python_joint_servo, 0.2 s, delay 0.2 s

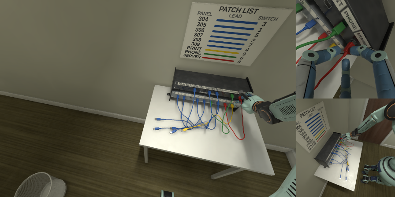R joints 25 33 109 -49 -26 97, 596 -207 171, 75 -3 -66, 26 -91 33, 22, tips 0 -19 146, 16 9 146, -17 10 147. Torso joints 266. Base. Camera 47 226 758, 61 13 -78, 21 -98 0
arm.servo_j([0.432, 0.585, 1.903, -0.852, -0.449, 1.695])
arm.gripper.move(0.022)
arm.move_thumb(0.000, -0.019, 0.146)
arm.move_index(0.016, 0.009, 0.146)
arm.move_middle(-0.017, 0.010, 0.147)
torso.move(0.266)
base.move(0.000, 0.000, 0.000)

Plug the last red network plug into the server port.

arm.servo_j([0.432, 0.585, 1.903, -0.853, -0.448, 1.696])
arm.gripper.move(0.008)
arm.move_thumb(0.000, -0.009, 0.146)
arm.move_index(0.014, 0.008, 0.147)
arm.move_middle(-0.009, 0.005, 0.147)
